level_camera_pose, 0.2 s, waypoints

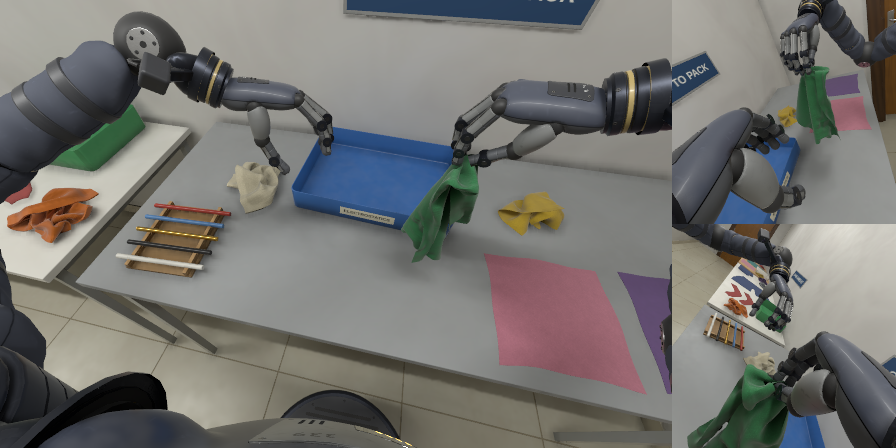R 179 238 297, -37 91 19, -82 -42 40, 0, tips 15 44 122, 22 57 125, 4 56 124, -13 53 121, -28 55 109. L -50 268 342, 38 90 -21, -90 31 -30, 55, tips 15 -12 124, 21 -82 125, 4 -82 125, -13 -83 122, -27 -85 109. Base. Head 10 52. Camera 642, 0 79 61, 100 0 0
R545559324463591519418458540000t500500500i500500500m500500500r500500500l500500500 L487567336538590479410531470055t500500500i500500500m500500500r500500500l500500500 B500500500 E500500

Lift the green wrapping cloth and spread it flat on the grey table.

R545559324461590520420456541000t502511495i499492497m500499500r500501500 L483572336540587472413527458058t500502500m500499500
